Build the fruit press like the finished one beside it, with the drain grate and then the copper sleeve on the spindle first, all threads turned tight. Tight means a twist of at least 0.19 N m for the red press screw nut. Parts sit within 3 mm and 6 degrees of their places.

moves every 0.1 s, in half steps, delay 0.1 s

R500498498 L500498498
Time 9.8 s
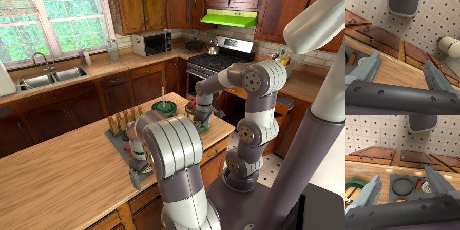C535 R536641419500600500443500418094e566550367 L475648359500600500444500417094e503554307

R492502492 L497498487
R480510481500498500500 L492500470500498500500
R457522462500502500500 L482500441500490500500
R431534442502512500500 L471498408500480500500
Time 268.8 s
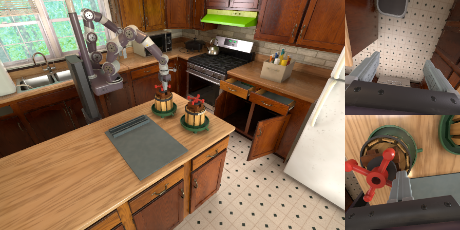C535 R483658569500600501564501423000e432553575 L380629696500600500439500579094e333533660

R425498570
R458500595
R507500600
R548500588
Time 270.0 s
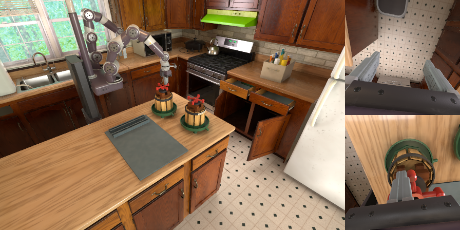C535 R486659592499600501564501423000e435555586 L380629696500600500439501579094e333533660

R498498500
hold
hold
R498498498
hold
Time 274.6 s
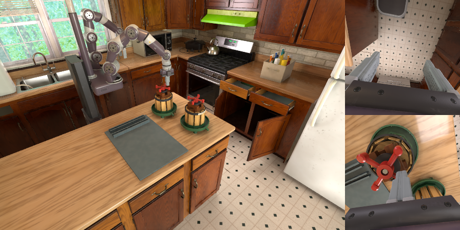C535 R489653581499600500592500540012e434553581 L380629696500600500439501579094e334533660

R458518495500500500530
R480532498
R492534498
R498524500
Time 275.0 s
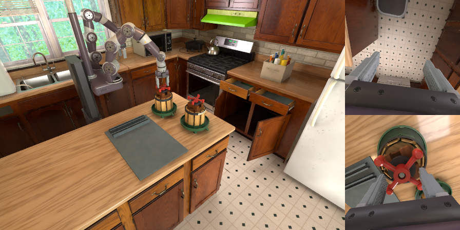C535 R480657580500600500592500540070e430552581 L379629696500600500439501579094e334533660

hold
hold
hold
hold
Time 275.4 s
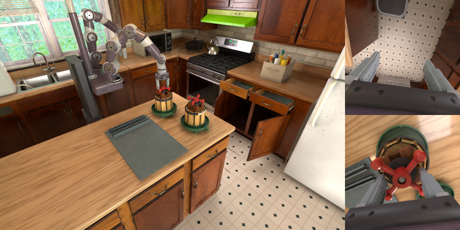C535 R480660580499600500592501540070e432553581 L380629696500600500439501579094e334533660

hold
R498500500500500500460
R498500500500500500460
R498498500500500500460
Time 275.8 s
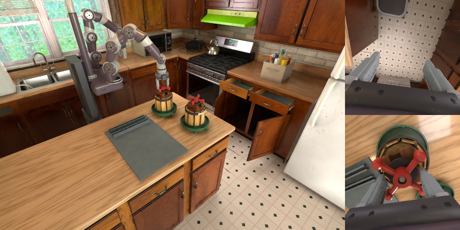C535 R480660580499600500592501540065e432553581 L380629696500600500439501579094e334533660

R500496498500500500490
R498496498500500500490
R498496498500500500490
R498496498500502500500
R500496498500504500500
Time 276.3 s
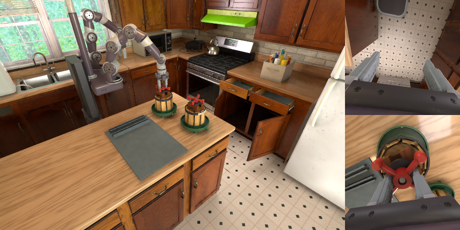C535 R480660580499600500592501540044e432553581 L380629696500600500439501579094e333533660

R500496498500510500500
R500496498500522500500
R500498498500530500500
R500498498500532500500
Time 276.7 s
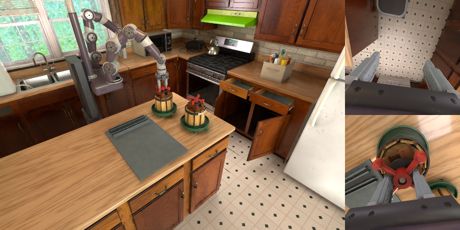C535 R480660580499600500595501532044e432553581 L380629696500600500439501579094e333533660

R500498498500534500500
R500498498500534500500
R500498498500534500500
R500498498500536500500
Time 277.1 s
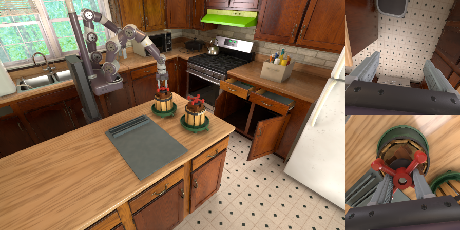C535 R480660580499600500600501510044e432553581 L379629696500600500439501579094e334533660

R500498498500532500500
R500498498500526498500
R500498498500518498500
hold
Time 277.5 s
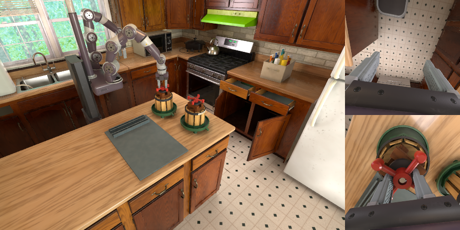C535 R480660580499600501599501489044e432553581 L380629696500600500439501579094e334533660

hold
R500496498500506498500
R500496498500508498500
hold
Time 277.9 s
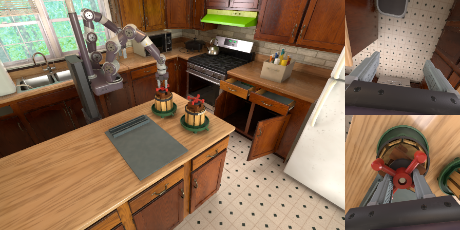C535 R480660580499600501599501485044e432553581 L380629696500600500439501579094e334533660

hold
R500496498500504500516
hold
hold
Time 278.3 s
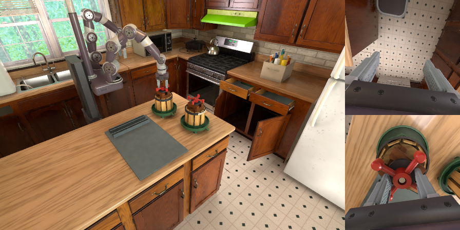C535 R480660580499600501599501484060e432553581 L380629696500600500439501579094e334533660

hold
hold
R496486501
R496472501
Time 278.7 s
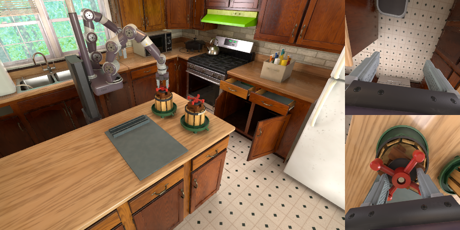C535 R480660580499600501599501483060e432553580 L380629696500600500439501579094e334533660

R490456500
R482448500500500498534
R461450500
R438458501
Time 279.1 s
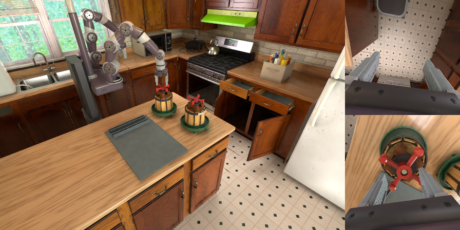C535 R478651580500600501599500483083e427549581 L380629696500600500439500579094e334533660

R416468502500500502500
R402478501
R398488500
R405496502e434472500 Le498500500
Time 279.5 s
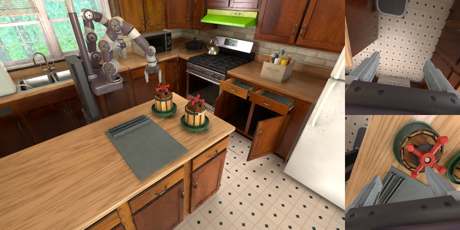C535 R461645580500600501599500483094e411542581 L380629696500600500439500579094e334533660

R428500501e457478501
R457500501e475486501
R480500500e490494500
Re500498500
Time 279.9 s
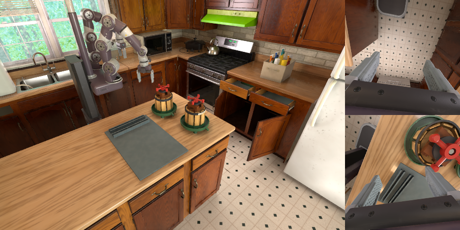C535 R448645581500600501598500483094e400537581 L379629696500600500439501579094e334533660

hold
hold
hold
hold
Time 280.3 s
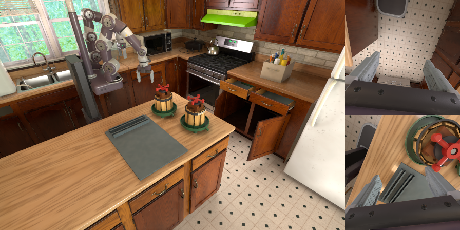C535 R448645580499600501598501483094e400537581 L380629696500600500439501579094e334532661

hold
hold
hold
hold
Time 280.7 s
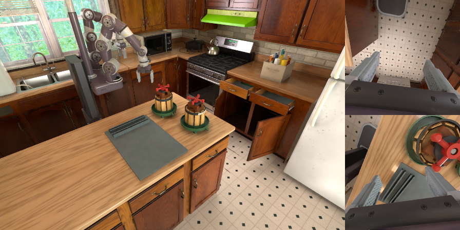C535 R448645580499600501598501483094e400537581 L380629696500600500439501579094e334532661

hold
hold
hold
hold
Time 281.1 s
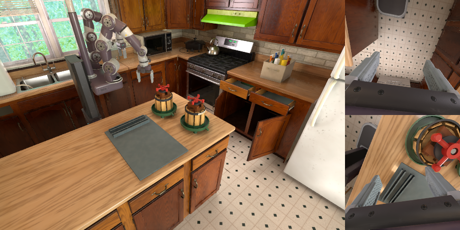C535 R448645580499600501598501483094e400537581 L380629696500600500439501579094e334532661

done
